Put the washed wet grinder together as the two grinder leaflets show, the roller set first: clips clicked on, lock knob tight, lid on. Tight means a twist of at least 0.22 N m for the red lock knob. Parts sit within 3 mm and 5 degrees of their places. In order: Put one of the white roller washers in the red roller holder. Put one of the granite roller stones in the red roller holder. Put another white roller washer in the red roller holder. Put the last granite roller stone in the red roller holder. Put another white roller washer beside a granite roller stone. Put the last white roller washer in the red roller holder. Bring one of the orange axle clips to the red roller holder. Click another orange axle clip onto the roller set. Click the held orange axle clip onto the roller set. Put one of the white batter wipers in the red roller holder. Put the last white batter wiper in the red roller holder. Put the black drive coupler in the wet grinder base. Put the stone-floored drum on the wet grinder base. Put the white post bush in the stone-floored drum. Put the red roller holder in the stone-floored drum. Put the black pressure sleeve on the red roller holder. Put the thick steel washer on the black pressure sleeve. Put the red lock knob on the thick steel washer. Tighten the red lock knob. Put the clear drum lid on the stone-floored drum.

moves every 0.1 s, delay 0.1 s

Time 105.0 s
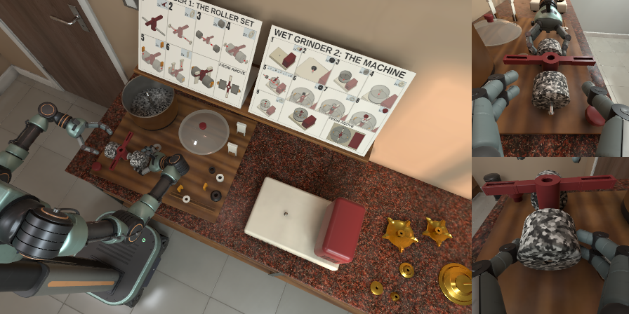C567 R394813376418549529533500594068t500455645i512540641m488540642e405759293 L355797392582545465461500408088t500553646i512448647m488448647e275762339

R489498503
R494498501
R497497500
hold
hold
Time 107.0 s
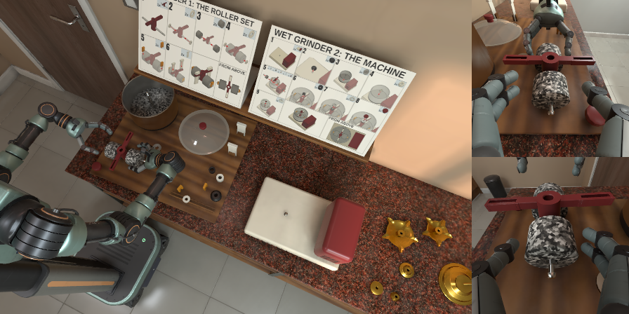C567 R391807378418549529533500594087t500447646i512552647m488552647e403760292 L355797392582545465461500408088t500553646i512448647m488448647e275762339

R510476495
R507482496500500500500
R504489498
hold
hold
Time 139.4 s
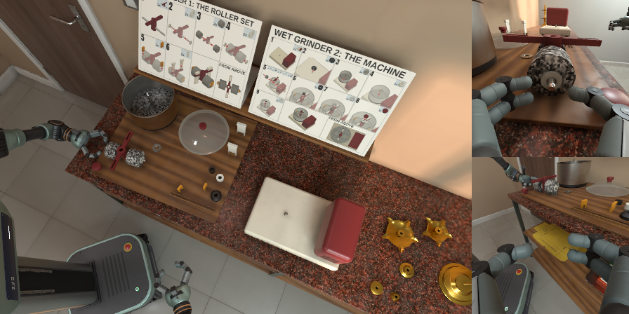C567 R438801264459529586590500543042t500470630i512529631m488529631e389757198 L351813392594516470469500405043t500530630i512470631m488471631e283742361

hold
L492494493501504499500
L483489486502508497500
L477486479503511496500
L476484471504514496500
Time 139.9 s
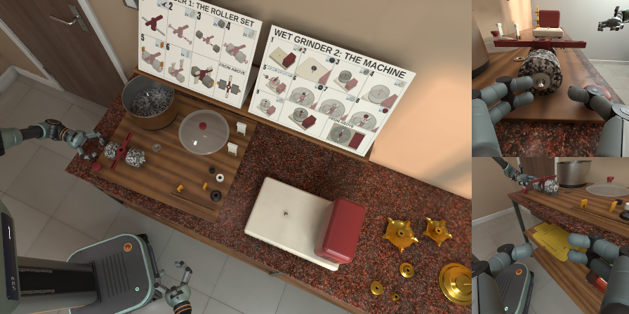C567 R438801264459529586590500543042t500470630i512529631m488529631e389757198 L346810388592514463462503408042t500530630i512471631m488471631e281740362

L482485461504516495500
L491487454503516494500
L500491451503516495500
L505495449503516496500
L509499450504515497500
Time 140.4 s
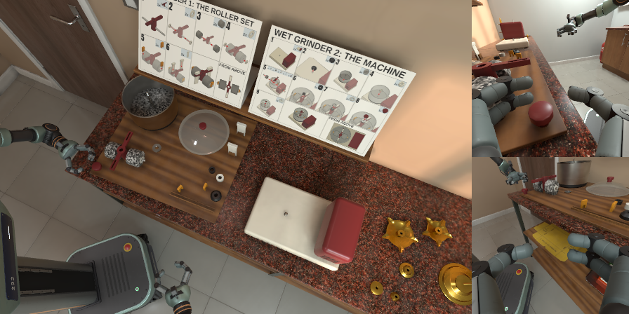C567 R438801264459529586590500543042t500470630i512529631m488529631e389757198 L340804364578510438437514423042t500530630i512471631m488471631e271734360

L511504451506514499500
L514509453509514500500
L516514455511514501500
L521518458514513502500
L525521462518513503500
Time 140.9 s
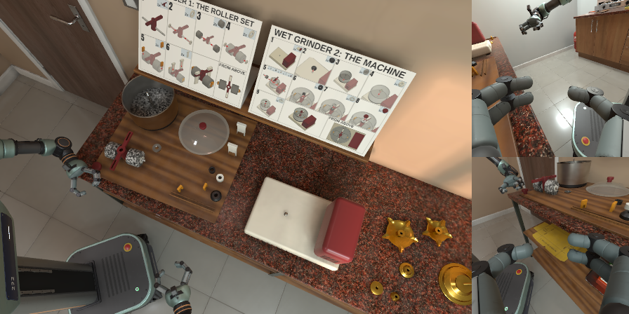C567 R438801264459529586590500543042t500470630i512529631m488529631e389757198 L348810337559521422420524445042t500530630i512471631m488471631e270737354

L531521467521512502500
L537519473522511501500
L542513478524511499500
L546507483526510498500
L545500492527508497500
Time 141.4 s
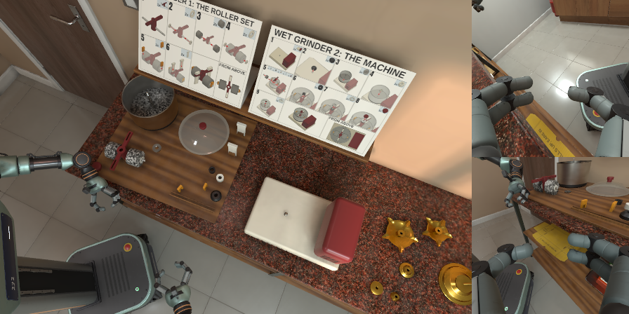C567 R438801264459529586590500543042t500470630i512529631m488529631e389757198 L368820322542553426411539477042t500530630i512471631m488471631e277749342

L541493500528505496500
L534488509528502495500
L529483516528500494500
L521481522527498493500
L518479527527496491500
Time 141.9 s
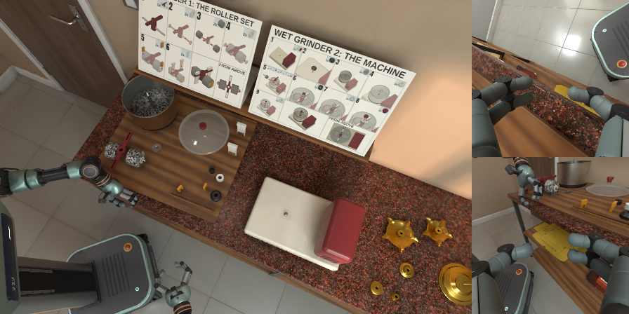C567 R438801264459529587590500543042t500470630i512529631m488529631e389757198 L388815327545579459414551506042t500530630i512471631m488471631e286757329

L515480530526495491500
L513481532526495491500
L511485530523495492500
L510488527519495493500
L508491521515496494500
